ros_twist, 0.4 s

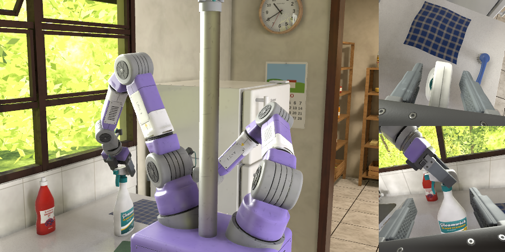R 227 364 259, -18 98 -6, 98 18 1, 88. L 220 512 247, 58 11 -81, 18 -98 0, 62. Camera -1032 -549 699, 84 51 -17, 52 -85 0

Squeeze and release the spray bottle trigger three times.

right_twist: {linear: {x: 0.001, y: 0.000, z: 0.000}, angular: {x: 0.00, y: 0.00, z: 0.00}}
right_gripper: {position: 0.088}
left_twist: {linear: {x: -0.006, y: -0.001, z: 0.009}, angular: {x: 0.00, y: 0.00, z: 0.00}}
left_gripper: {position: 0.062}
